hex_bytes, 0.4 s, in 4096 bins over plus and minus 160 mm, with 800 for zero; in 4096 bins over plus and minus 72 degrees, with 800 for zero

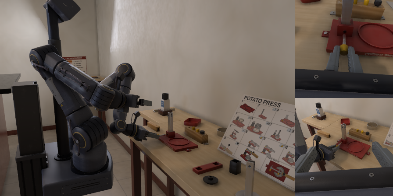R -48 225 1030, 48 27 84, 87 -3 -49, 110. L 38 469 1298, 86 37 36, 39 0 -92, 15. Base. Camera 500, 0 20 98, 100 2 0

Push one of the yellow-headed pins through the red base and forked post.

8017FC80180080080000083780F87A7FF813800FFF800800800
